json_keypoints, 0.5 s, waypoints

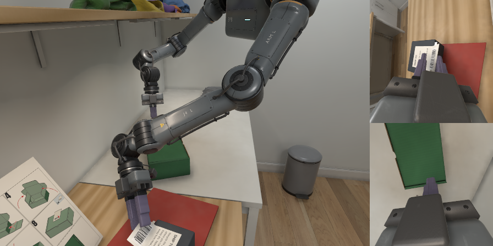R 429 -104 157, 5 34 -94, 100 -7 3, 0. L 554 412 114, -3 78 -63, 59 -49 -64, 26. Base. Camera 553 844 582, -25 -87 -42, -96 28 -3
{"right": {"points": [422.7, -144.7, 269.4, 418.6, -103.4, 156.4, 438.5, -104.8, 156.9]}, "left": {"points": [558.1, 319.0, 189.4, 567.7, 400.8, 99.1, 540.4, 423.5, 128.5]}, "base": [0.0, 0.0, 0.000]}

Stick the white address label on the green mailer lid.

{"right": {"points": [422.7, -144.6, 269.4, 418.4, -103.3, 156.3, 438.6, -104.7, 156.9]}, "left": {"points": [558.0, 318.8, 189.2, 561.1, 406.2, 106.3, 547.4, 417.6, 121.0]}, "base": [0.0, -0.1, 0.000]}
